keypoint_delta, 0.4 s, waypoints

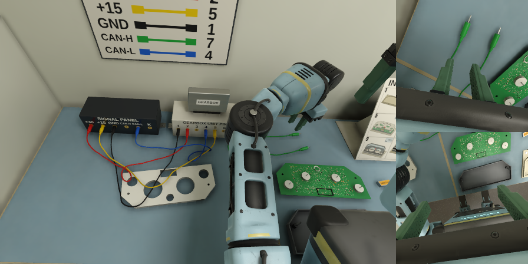R 346 224 260, 0 100 0, 100 0 -2, 110. L 382 568 490, 1 100 -1, 36 -1 -93, 28. Base. Camera 662, 4 79 61, 100 -5 0

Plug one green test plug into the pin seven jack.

R500500500 L556501516493500500508499505 B500500500
